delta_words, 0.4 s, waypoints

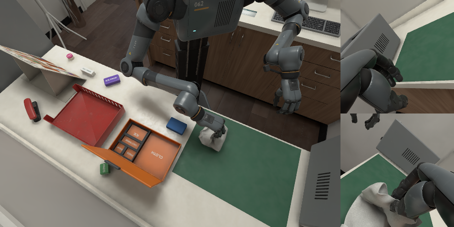R 178 704 264, 30 94 -15, 84 -33 -43, 0, tips 16 39 124, 24 52 125, 6 51 125, -13 47 121. L 458 672 357, 1 98 -18, -12 18 98, 27, tips 17 -25 123, 25 -68 124, 6 -69 125, -15 -69 121. Base. Camera 800, -5 89 45, 100 5 0

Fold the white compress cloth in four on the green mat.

R left 14 down 11 away 6 tipnear 1 tipright 1t507538480i498475487m500487492r499501500 L right 0 open 1t500500500i500500500m500501500r500501500
